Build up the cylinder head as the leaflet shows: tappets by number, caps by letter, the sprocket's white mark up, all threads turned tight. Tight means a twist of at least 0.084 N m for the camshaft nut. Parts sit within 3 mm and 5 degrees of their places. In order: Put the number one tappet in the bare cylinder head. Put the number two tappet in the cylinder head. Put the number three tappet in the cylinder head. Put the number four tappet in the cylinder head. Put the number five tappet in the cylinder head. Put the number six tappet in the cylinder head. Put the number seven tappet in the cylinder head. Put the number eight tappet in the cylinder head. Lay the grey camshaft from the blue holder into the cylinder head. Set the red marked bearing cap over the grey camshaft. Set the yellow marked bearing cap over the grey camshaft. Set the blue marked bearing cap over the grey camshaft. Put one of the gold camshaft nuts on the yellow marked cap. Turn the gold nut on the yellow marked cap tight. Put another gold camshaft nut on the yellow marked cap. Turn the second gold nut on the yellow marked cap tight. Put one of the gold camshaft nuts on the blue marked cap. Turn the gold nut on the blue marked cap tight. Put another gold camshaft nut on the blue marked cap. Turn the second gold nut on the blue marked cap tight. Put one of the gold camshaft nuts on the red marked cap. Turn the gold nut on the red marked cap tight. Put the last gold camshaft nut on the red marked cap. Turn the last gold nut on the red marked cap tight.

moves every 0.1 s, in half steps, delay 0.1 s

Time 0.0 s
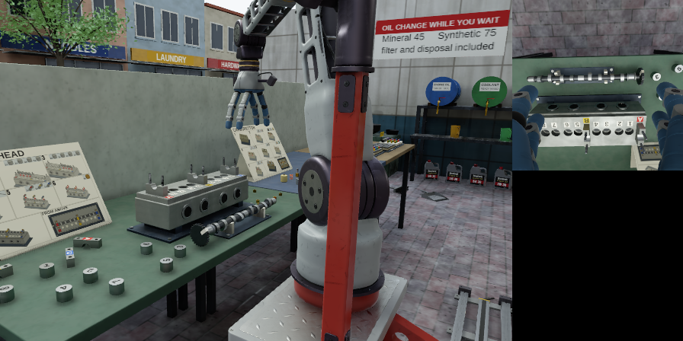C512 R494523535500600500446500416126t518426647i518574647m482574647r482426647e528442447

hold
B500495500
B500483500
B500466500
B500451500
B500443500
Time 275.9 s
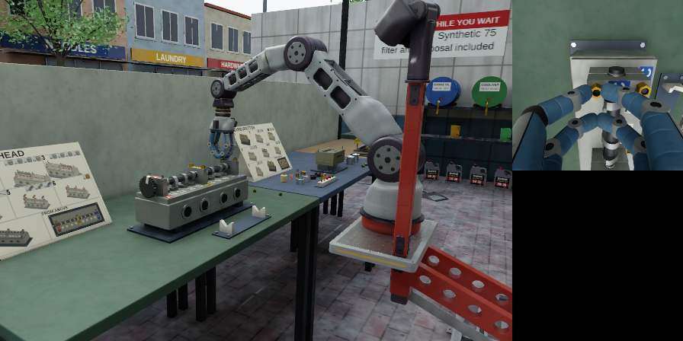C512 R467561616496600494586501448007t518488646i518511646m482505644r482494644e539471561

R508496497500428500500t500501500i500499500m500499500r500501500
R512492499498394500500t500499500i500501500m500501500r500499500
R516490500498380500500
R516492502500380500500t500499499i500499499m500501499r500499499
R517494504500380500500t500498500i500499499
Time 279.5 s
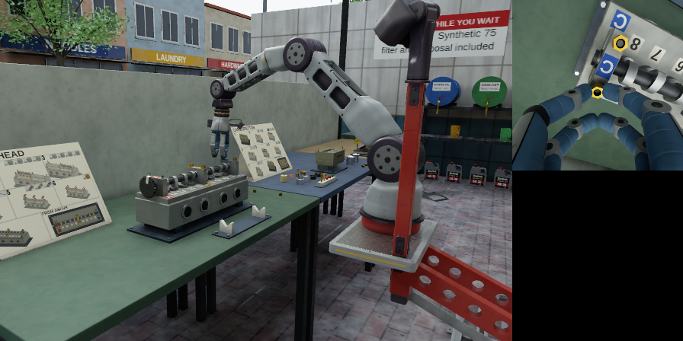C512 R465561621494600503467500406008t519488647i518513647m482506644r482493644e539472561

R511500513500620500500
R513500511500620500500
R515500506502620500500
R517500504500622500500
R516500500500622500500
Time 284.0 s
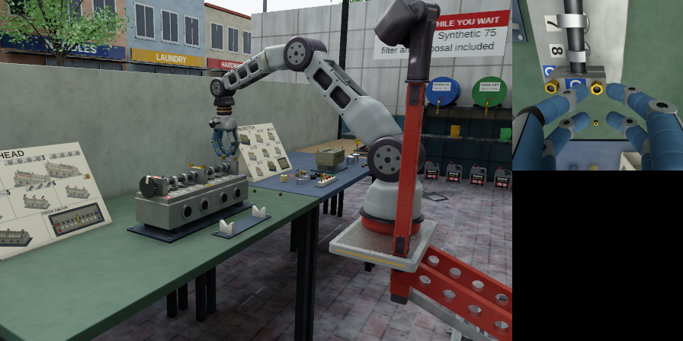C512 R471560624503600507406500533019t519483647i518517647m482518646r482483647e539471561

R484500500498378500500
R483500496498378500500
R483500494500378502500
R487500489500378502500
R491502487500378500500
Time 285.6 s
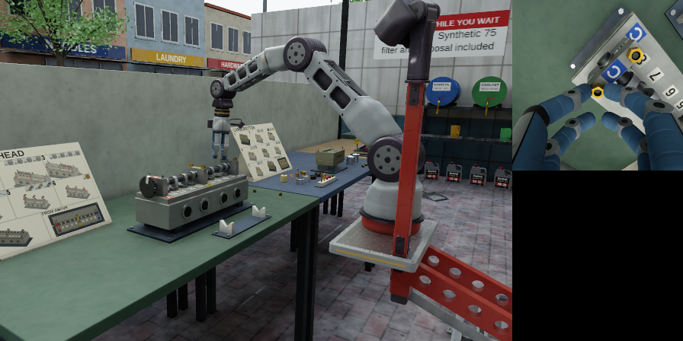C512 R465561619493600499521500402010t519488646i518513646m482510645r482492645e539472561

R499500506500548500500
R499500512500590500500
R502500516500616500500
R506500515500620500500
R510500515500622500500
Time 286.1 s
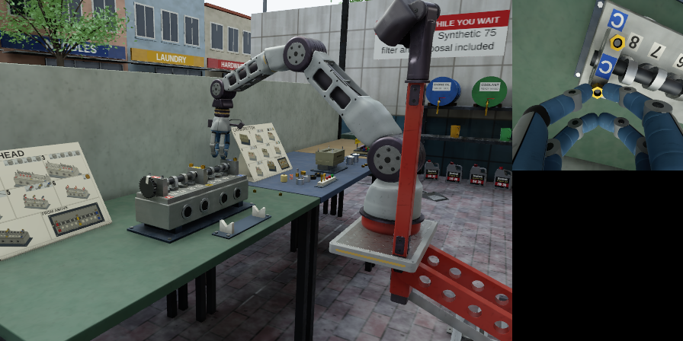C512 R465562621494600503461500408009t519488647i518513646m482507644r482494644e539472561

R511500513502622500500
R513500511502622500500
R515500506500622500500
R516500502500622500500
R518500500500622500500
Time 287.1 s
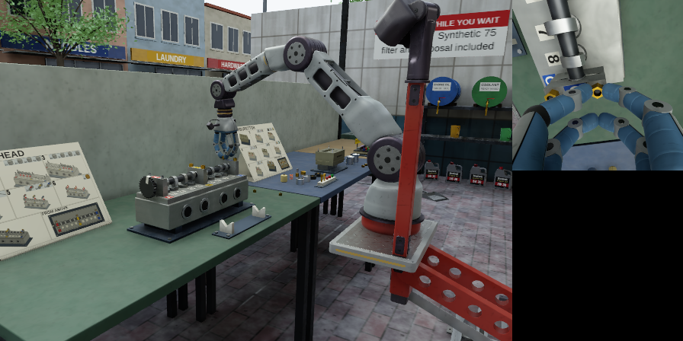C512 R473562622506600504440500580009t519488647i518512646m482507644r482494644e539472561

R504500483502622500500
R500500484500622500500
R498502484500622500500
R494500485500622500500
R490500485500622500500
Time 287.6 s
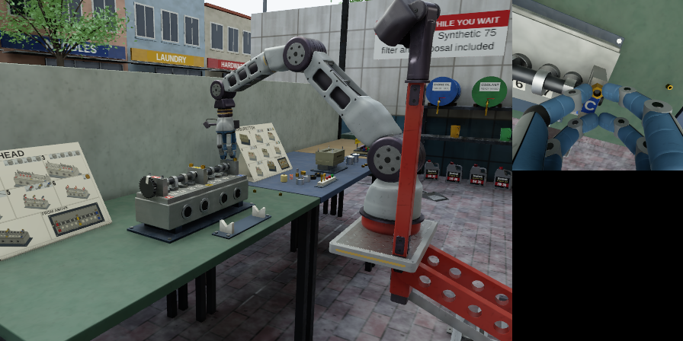C512 R473562618506600497539500592008t519488647i518512646m482507644r482494644e539472561

R489502489500622500500
R487500491500622500500
R483500494500622498500
R484500498500622498500
R482502502502620500500
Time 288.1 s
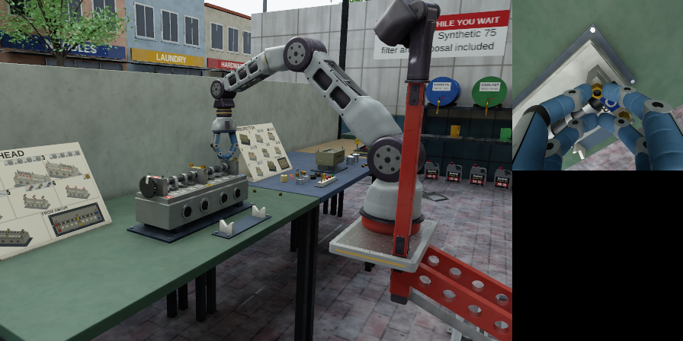C512 R470562615501600493599500511009t519488647i518512646m482507644r482494644e539472561

R484500504502614500500
R490500503500576500500
hold
hold
hold
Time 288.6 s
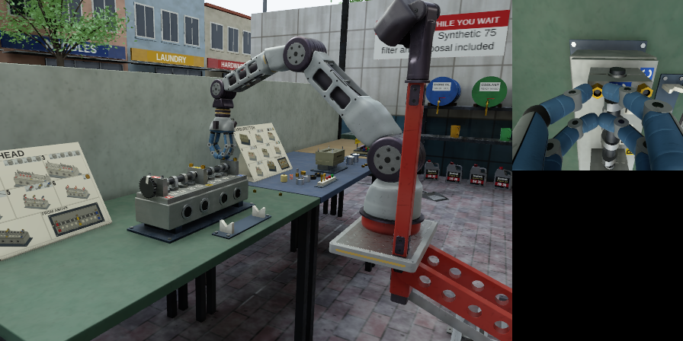C512 R467562616496600494586500449009t518488647i518512646m482507644r482494644e539472561

hold
R506496497500450500500t500506498i500493497m500498499r500503499
R513492495500402500500t500502499i500498499m500499500r500501500
R518488496500374500500t500499500i500501500m500501500r500499500
R518488500500372500500
R517494506500370500500t500499500i500501500m500501500r500499500
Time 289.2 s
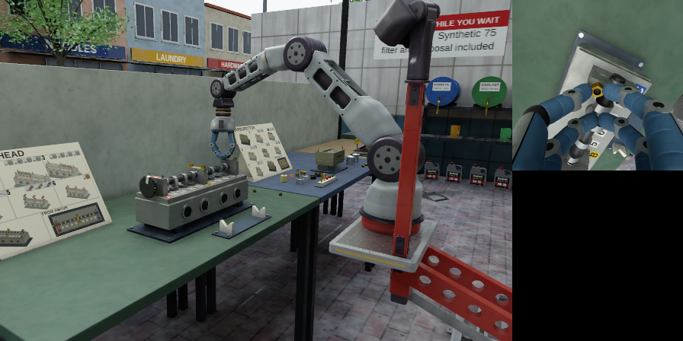C512 R470560615501600493599500511011t519487647i518513646m482508645r482493644e539471561

R515500508500370500500m500501500r500499500
R513500511498370500500t500497500i500503500m500504501r500495501
R511500513498372500500t500496499i500504500m500507501r500492501
R506500517500372500500i500503500m500507502r500492502
R502500520500370500500t500498500m500506501
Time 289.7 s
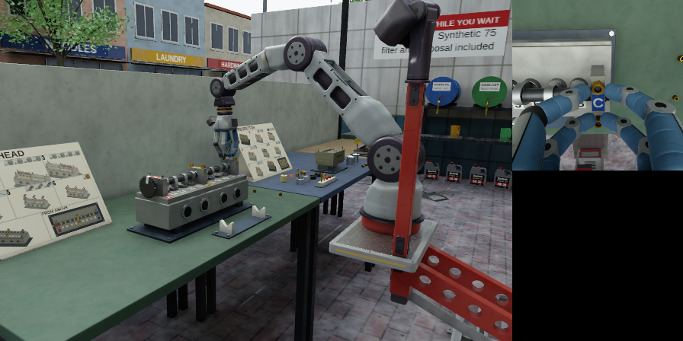C512 R473560618506600497534500594017t519483647i518516646m482513645r482487645e539471561

R498500518500370500500r500497501
R496500519500370500500
R492500515500372500500r500499500
R489500513498372500500r500499500
R485500510498370500500
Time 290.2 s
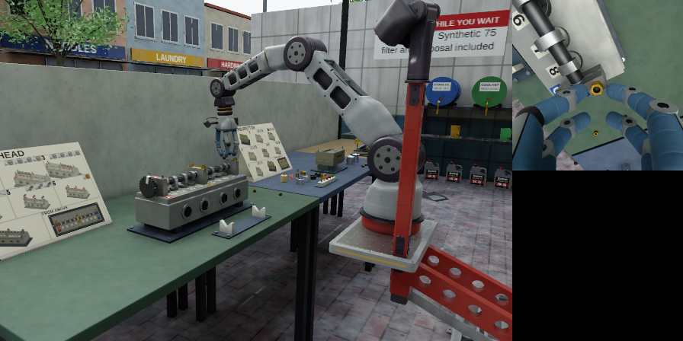C512 R472560622505600505430500572019t519482647i518517647m482517646r482483646e539471561

R483500508500370500500
R482500502500370500500
R482500500500372500500
R483500496498372500500
R483500492498370502500
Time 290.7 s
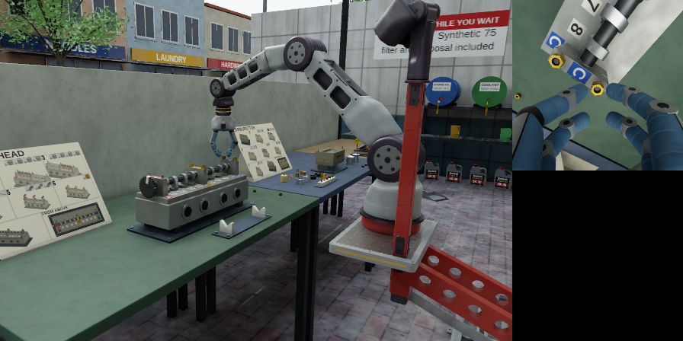C512 R468560624498600507405500469019t519482647i518517647m482517646r482483646e539471561

R487502487498370502500
R490506485500370500500
R494510483500370500500
R496512484500378500500t500502500i500498500m500499500r500501500
R499508490500420500500t500506500i500495500m500496500r500504500
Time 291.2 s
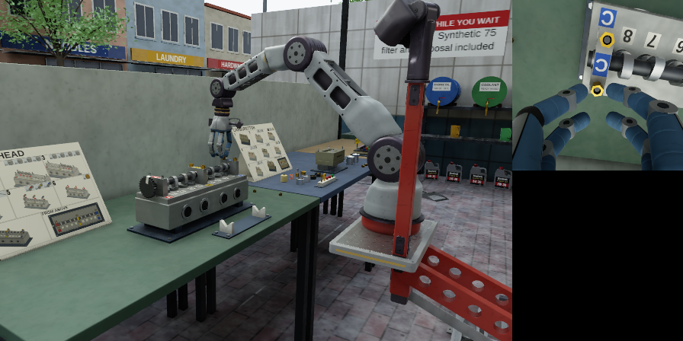C512 R465561620493600501486500401019t519482647i518517647m482517646r482483646e539472561

R500504496
Rt500506500i500495500m500496500r500504500
Rt500501500i500499500m500496501r500504501
Rt500503499i500497499m500499500r500502500
Rt500506497i500492496m500495497r500506497
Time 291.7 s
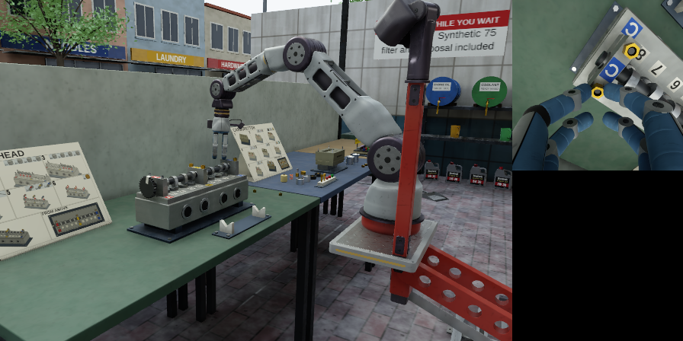C512 R465562619493600500510500400011t519487647i518514647m482512647r482488647e539472561

Rt500508496i500489495m500492496r500508496
R500500500500508500500
R501500506500548500500t500508497i500489496r500505498
R501500514500594500500
R506500517500622500500r500503499
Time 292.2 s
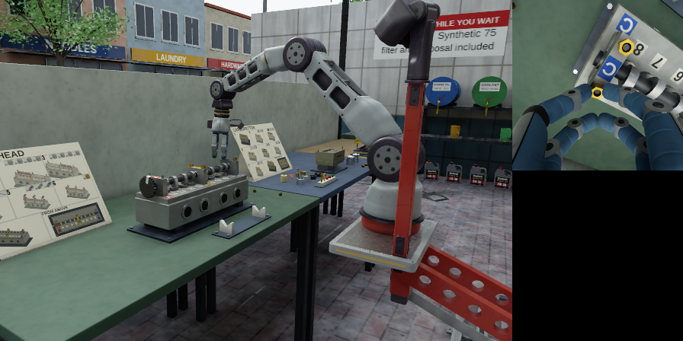C512 R465562620494600502479500402009t519488647i518512646m482507644r482494644e539472561

R508500515500630500500
R511498513502630500500
R515500510502630500500
R517500506500630500500
R516500502500630500500
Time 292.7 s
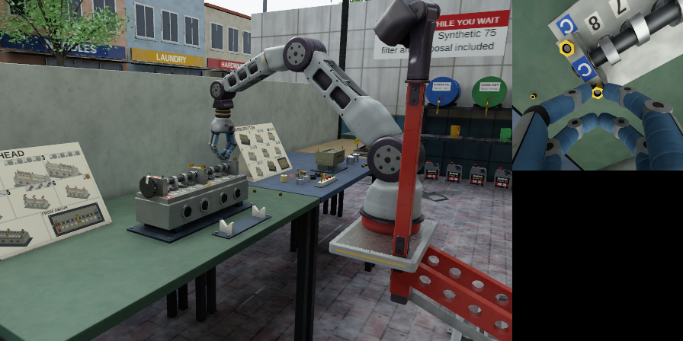C512 R468562624498600507403500476009t518488647i518513646m482507644r482494644e539472561

R518500498500630500500
R517500494500630500500
R515500492500630500500
R513500489500628498500
R510500485502628500500
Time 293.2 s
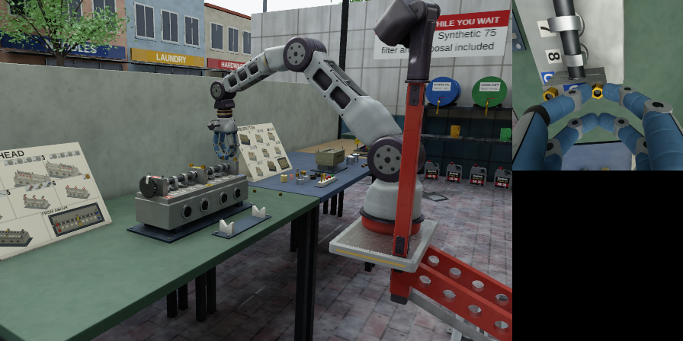C512 R472562622505600504435500576009t518488647i518513646m482507644r482494644e539472561

R506500483502630500500
R502500482500630500500
R498500482500630500500
R496500482500630500500
R492500485500630500500
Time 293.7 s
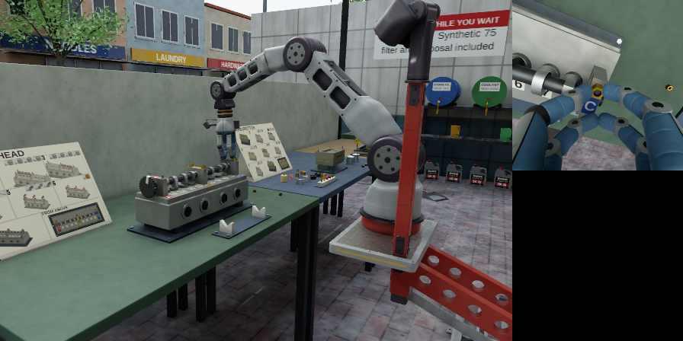C512 R473562618506600497540500592009t518488647i518513647m482507644r482494644e539472561

R489500487500628500500
R485500490500628500500
R483500494500630500500
R481500496500630500500
R482500500500630498500
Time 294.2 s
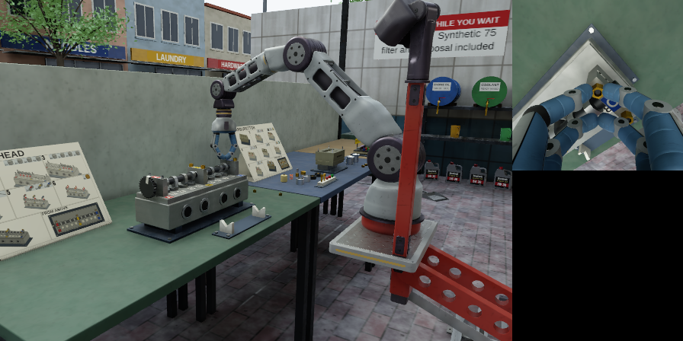C512 R469562615500600493600500505009t518488647i518513646m482507644r482494644e539472561

R484500504500620498500
R490500503500580500500
hold
R500500500500506500500
hold
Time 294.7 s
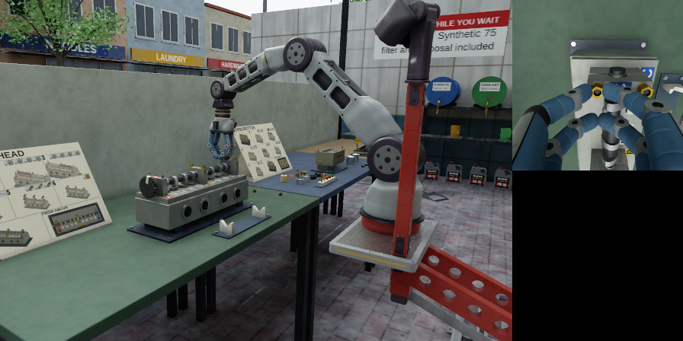C512 R467562616496600494586500449009t519488647i518513646m482507644r482494644e539472561

hold
R506496497500454500500t500504498i500495498m500498499r500502499
R512492497500406500500t500499500i500499500m500499500r500501500
R516488496500380500500i500501500m500501500r500499500
R516488500500378500500t500499500
R517494504500378500500t500499500i500500499m500502500r500498500
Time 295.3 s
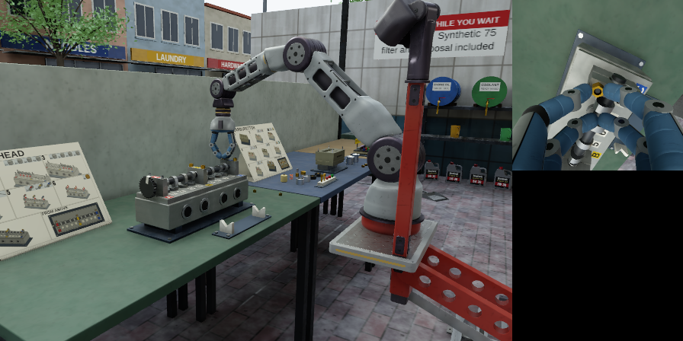C512 R469560615501600493600500508012t519487647i518514647m482508644r482493644e539472561

R517500508500376500500i500501500
R513500511498376500500t500496500i500504500m500506501r500493501
R511500513498378500500m500507502r500492502
R508500515498378500500m500507502
R506500515500378502500r500496501
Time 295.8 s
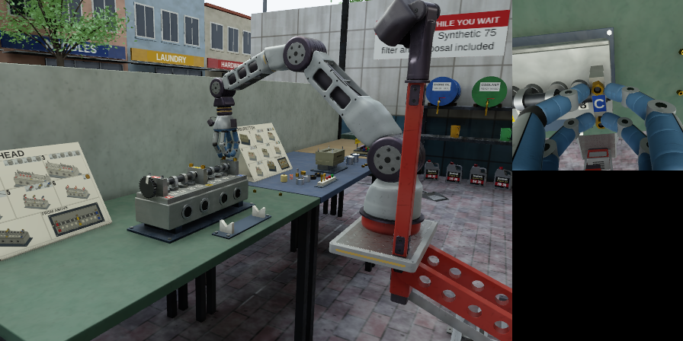C512 R473560618507600497542500591018t519483647i518517647m482514645r482486646e539472561

R500500518500378500500r500498501
R498500516500378500500
R492500517500376500500m500501500r500499500
R491498513500376500500r500499500
R487500511500378500500
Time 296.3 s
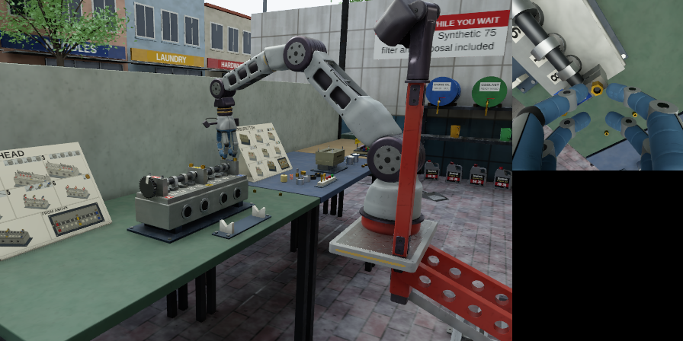C512 R472560622506600504441500581019t519483647i518518647m482517646r482483647e539471561

R487500509498378500500
R485500506498378500500
R482500504500378500500
R482500498500378500500
R483500496500378500500
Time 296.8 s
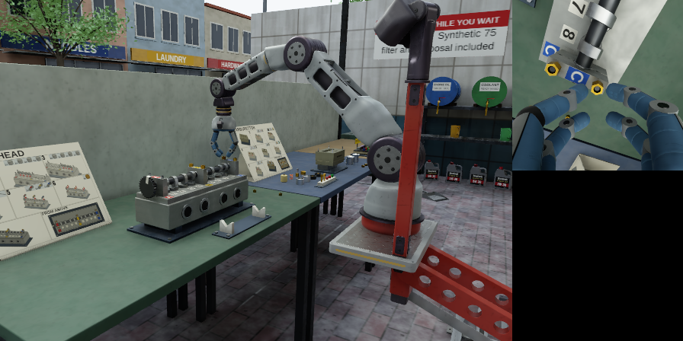C512 R468560624500600507401500489019t519483647i518518647m482517646r482483647e539471561

R485500492498376500500
R487500489498376500500
R491504487498378500500
R492506485500378502500
R496510482500378502500
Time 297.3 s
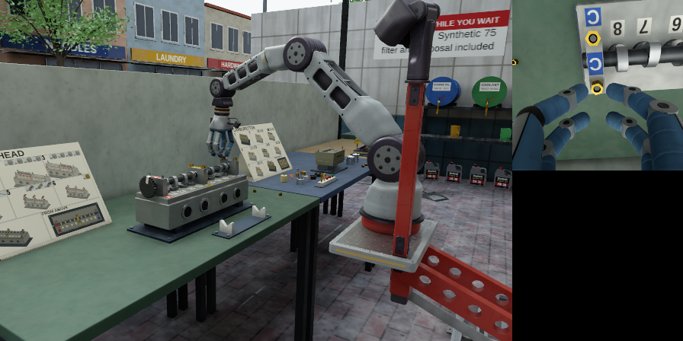C512 R465560621494600503460500408019t519483647i518518647m482517646r482483647e539472561

R500510484500384500500t500503499i500498500m500499500r500502500
R501506490500424500500t500506499i500495500m500496500r500505500
R500504496500468500500t500505500
R500500498t500504500i500495500m500496500r500505500
Rt500499500i500498500m500496500r500505500
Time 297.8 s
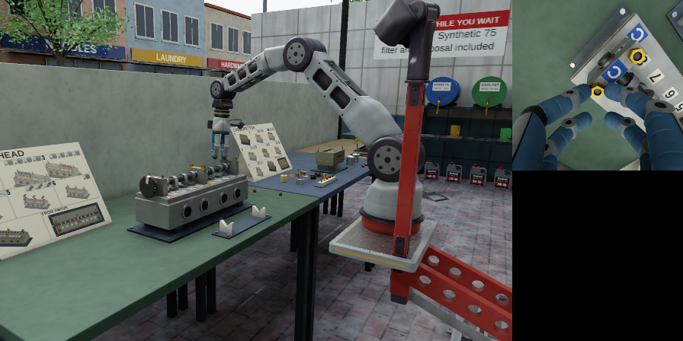C512 R465562618493600499525500403011t519487647i518514647m482514646r482487647e539472561

Ri500500499m500496500r500505500
Rm500496501r500505500
Rm500496500r500505500
Rm500495500r500505500
Rm500498499r500501499
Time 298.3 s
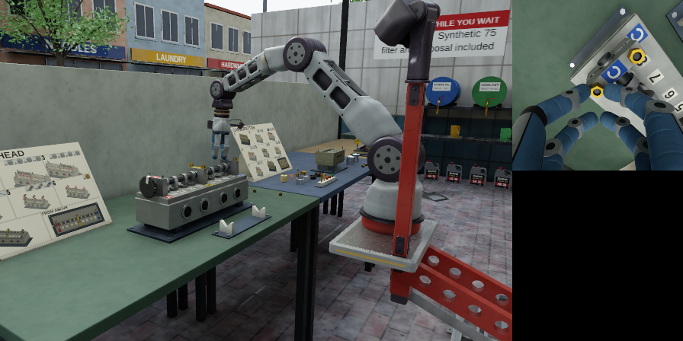C512 R465562618493600499525500403012t519486646i518514646m482509647r482493647e539472561

Rt500510496i500487495m500486493r500513493
Rt500519492i500474488m500474485r500525485
R500500502500506500500t500524487i500467481m500467478r500533478
R501500506500544500500r500532479
R499500512500586500500
R502498516500610500500t500522488
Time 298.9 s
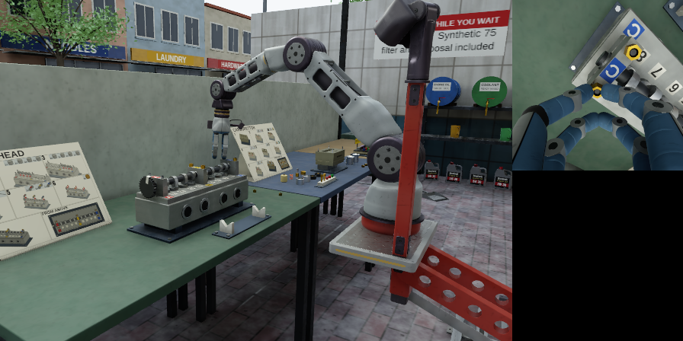C512 R465562620493600500497500400007t519489646i518511645m482506645r482496645e539472561

R506500515500614500500
R508500515500616500500
R511500513500616500500
R513500509500616498500
R515498506500616498500
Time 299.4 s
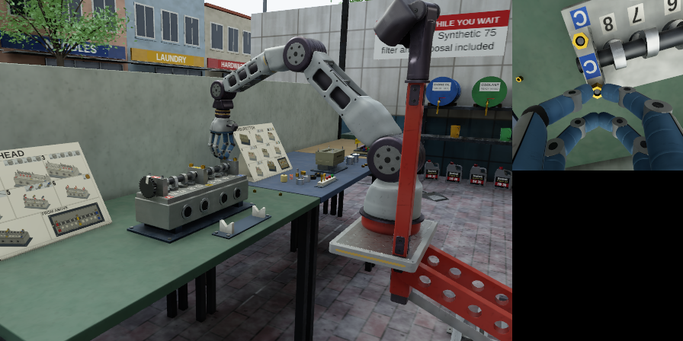C512 R467562623496600506414500448007t518489645i518511645m482506645r482496645e539472561

R515500504500616500500
R516500500502616500500
R516498496502616500500
R515500494500616500500
R513500491500616500500
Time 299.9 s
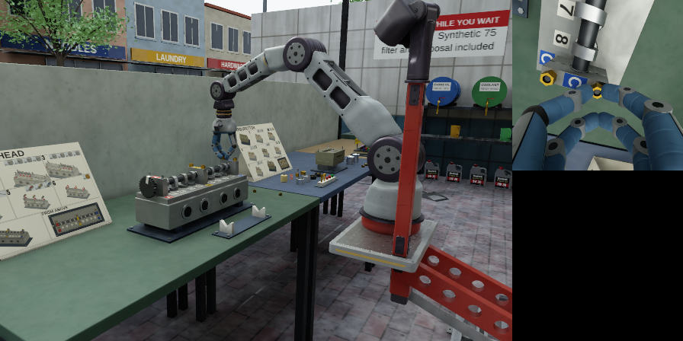C512 R471562623503600507410500544007t518489646i518511645m482506645r482496645e539472561

R511500489500616500500
R509500487500616500500
R506500485500616500500
R502500484500616500500
R500500484500608500500
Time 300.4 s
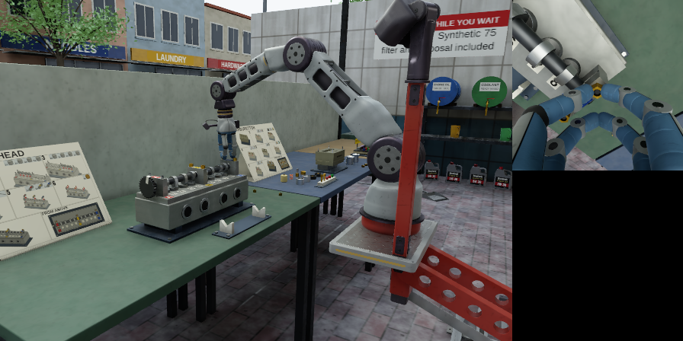C512 R473562620507600501488500599007t518489646i518511645m482506645r482496645e539472561

R499500490500572500500
hold
hold
hold
R497500494500538500500
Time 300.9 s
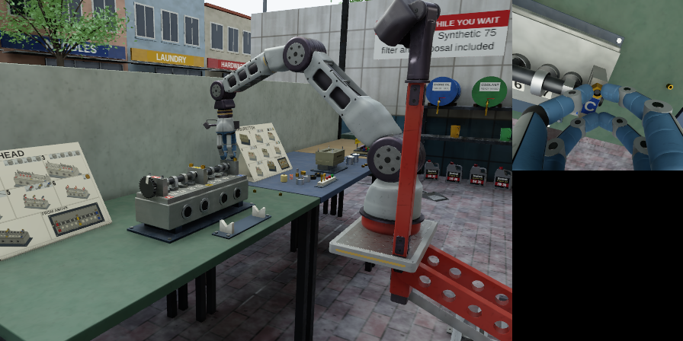C512 R473562619507600499520500598007t518489646i518511645m482506645r482496645e539472561

R495500488500578500500
R491500487500598500500
R491500489500600500500
R489500491500600500500
R487500491500598500500
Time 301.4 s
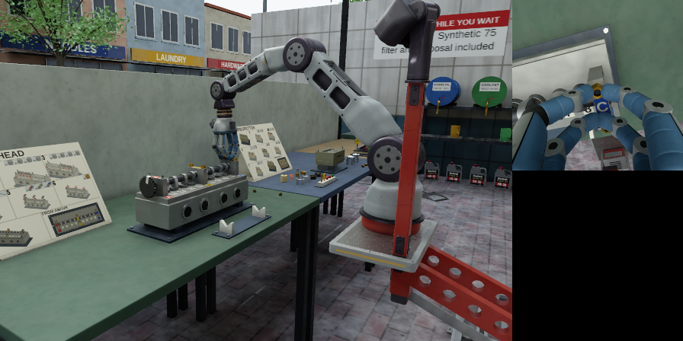C512 R472562616504600494582500557007t518489645i518511645m482506645r482496645e539472561

R487500495502580500500
R492500497502560500500
R496500498500534500500
R498500498
hold
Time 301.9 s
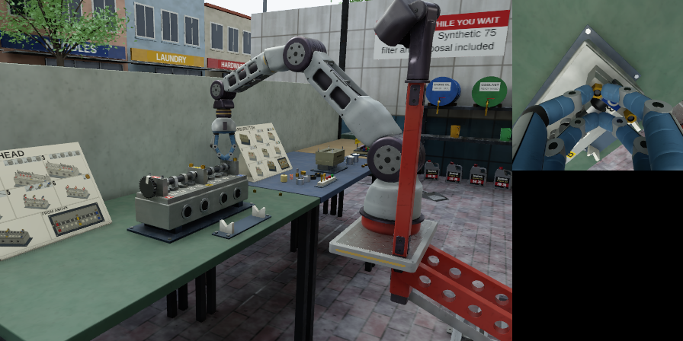C512 R470562615501600493599500516007t517489645i518512645m482506645r482496645e539472561

hold
Rt501512495i499483492m500483491r500517491
Rt500499500i500499500m500499500r500501500
Ri500501500m500501500r500499500
Rt500499500
Rm500500499r500500499
R500500500t500499499i500500499m500500499r500500499
Rt500495500i500503500m500504500r500496500
Rt501492500i500506500m500509500r500491500
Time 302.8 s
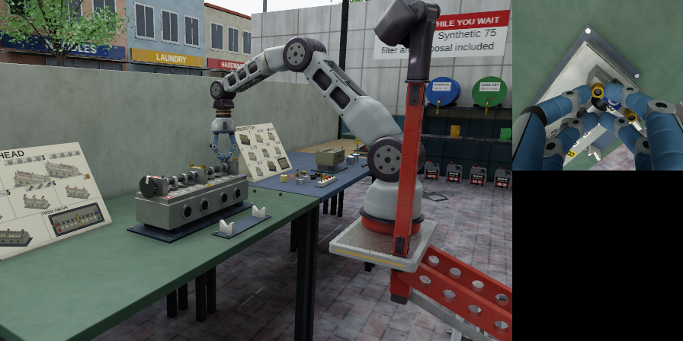C512 R470562615501600493599500516014t517485645i518515646m482509645r482493646e539472561

Rt501494501i500506501m500509501r500489501
Rt501498501i500503501m500507501
R502490502t500502501i500500501
R505472508500498500500t500502500
R514464521500494500500i500498500r500499500
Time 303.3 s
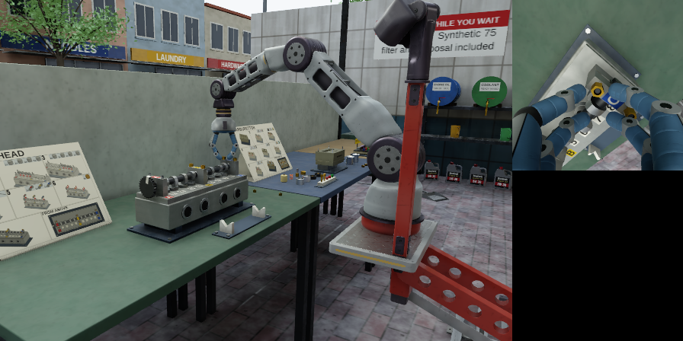C512 R470560615501600493599500517022t518481647i518520647m482518646r482482646e539471561

R529476541500490500500r500499500
R545498562500484500500
R554516577500480500500
R559530584500478500500
R560536586500478500500
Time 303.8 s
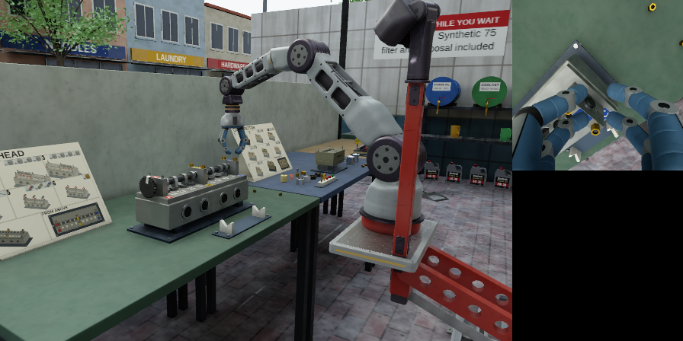C512 R481560631502600493595500530021t518482646i518519647m482518647r482482646e543474569

R559542584500478500500
R557546582500478500500
R557554578500480500500
R552560575500482500500
R547572567502482500500
